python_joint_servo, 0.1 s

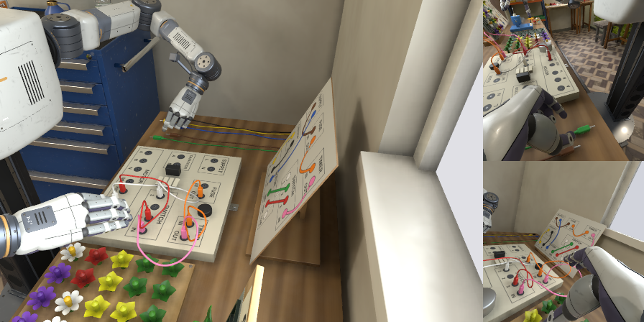R joints 15 64 -7 120 108 -52 -15, 463 -207 187, 4 56 -82, 67 60 44, 96, tips 15 -12 123, 21 106 124, 4 106 125, -13 107 122, -28 104 102. L joints 82 85 -102 110 132 -75 -57, 306 318 61, -50 -11 -86, -19 98 -2, 14, tips 15 -27 124, 15 -67 126, 6 -44 74, -10 -40 66, -22 -40 60. Torso joints 614. Base. Camera 850 -546 661, -26 76 -60, 94 34 2
right.servo_j([0.261, 1.124, -0.125, 2.089, 1.886, -0.905, -0.253])
right.gripper.move(0.096)
right.move_thumb(0.015, -0.012, 0.123)
right.move_index(0.021, 0.106, 0.124)
right.move_middle(0.004, 0.106, 0.125)
right.move_ring(-0.013, 0.107, 0.122)
right.move_little(-0.028, 0.104, 0.102)
left.servo_j([1.426, 1.485, -1.780, 1.924, 2.299, -1.307, -1.001])
left.gripper.move(0.014)
left.move_thumb(0.015, -0.027, 0.124)
left.move_index(0.015, -0.067, 0.126)
left.move_middle(0.006, -0.044, 0.074)
left.move_ring(-0.010, -0.040, 0.066)
left.move_little(-0.022, -0.040, 0.060)
torso.move(0.614)
base.move(0.000, 0.000, 0.000)

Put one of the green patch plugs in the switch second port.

left.servo_j([1.396, 1.477, -1.794, 1.918, 2.280, -1.282, -1.008])
left.move_thumb(0.015, -0.026, 0.124)
left.move_index(0.015, -0.066, 0.125)
left.move_middle(0.006, -0.044, 0.075)
left.move_ring(-0.010, -0.040, 0.065)
left.move_little(-0.021, -0.040, 0.060)
